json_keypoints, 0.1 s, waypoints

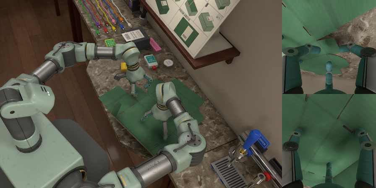R 546 -67 14, 0 0 -100, -100 -2 0, 142, tips 0 -82 147, 71 41 146, -71 41 147. L 611 132 37, 11 -25 -96, 5 97 -25, 51, tips 0 37 135, 27 -16 132, -28 -16 132. Base. Camera -51 -444 1075, 48 41 -77, 71 -70 7
{"right": {"points": [545.4, -66.8, 134.4, 626.6, -65.2, 14.5, 464.5, -67.9, 14.3], "thumb": [0.0, -82.2, 146.7], "index": [71.3, 40.7, 146.3], "middle": [-71.2, 40.9, 146.8]}, "left": {"points": [597.6, 162.1, 152.7, 612.4, 166.5, 28.5, 608.8, 97.8, 45.9], "thumb": [0.0, 36.6, 134.5], "index": [27.5, -15.8, 132.4], "middle": [-28.0, -15.8, 132.5]}, "base": [0.0, 0.0, 0.000]}

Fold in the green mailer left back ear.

{"right": {"points": [544.3, -66.9, 115.0, 620.9, -65.8, -4.9, 467.8, -68.7, -5.0], "thumb": [0.0, -75.1, 149.7], "index": [52.3, 28.8, 152.3], "middle": [-59.5, 31.8, 151.6]}, "left": {"points": [599.3, 146.6, 166.6, 613.4, 142.1, 44.2, 610.2, 88.1, 58.6], "thumb": [0.0, 29.1, 132.1], "index": [26.9, -16.2, 133.3], "middle": [-28.2, -16.5, 132.6]}, "base": [0.1, -0.3, 0.000]}
